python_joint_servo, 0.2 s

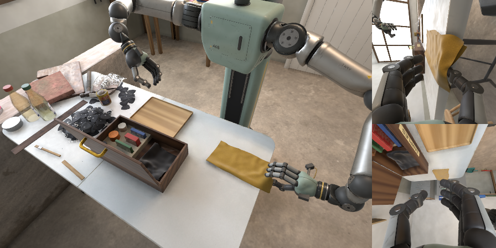R joints 112 71 -98 122 -49 34 -20, 467 -146 242, 8 75 -66, -100 4 -7, 26, tips 0 -23 145, 23 21 147, 0 21 147, -23 22 146. L joints 35 80 -63 75 -52 74 8, 420 411 23, 16 -95 -25, -3 25 -97, 44, tips 0 32 145, 23 -30 147, 0 -30 146, -23 -30 147. Torso joints 586. Base. Camera 885 418 729, -49 -46 -74, -64 77 -4
right.servo_j([1.947, 1.245, -1.713, 2.134, -0.850, 0.588, -0.351])
right.gripper.move(0.026)
right.move_thumb(0.000, -0.023, 0.145)
right.move_index(0.023, 0.021, 0.147)
right.move_middle(0.000, 0.021, 0.147)
right.move_ring(-0.023, 0.022, 0.146)
left.servo_j([0.605, 1.400, -1.107, 1.316, -0.909, 1.299, 0.135])
left.gripper.move(0.044)
left.move_thumb(0.000, 0.032, 0.145)
left.move_index(0.023, -0.030, 0.147)
left.move_middle(0.000, -0.030, 0.146)
left.move_ring(-0.023, -0.030, 0.147)
torso.move(0.586)
base.move(0.000, 0.000, 0.000)

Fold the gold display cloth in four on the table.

right.servo_j([1.947, 1.245, -1.714, 2.134, -0.850, 0.588, -0.352])
right.gripper.move(0.027)
right.move_middle(0.000, 0.022, 0.146)
left.servo_j([0.632, 1.392, -1.142, 1.298, -0.919, 1.305, 0.116])
left.gripper.move(0.035)
left.move_thumb(0.000, 0.027, 0.145)
left.move_index(0.023, -0.025, 0.147)
left.move_middle(0.000, -0.025, 0.146)
left.move_ring(-0.023, -0.025, 0.147)
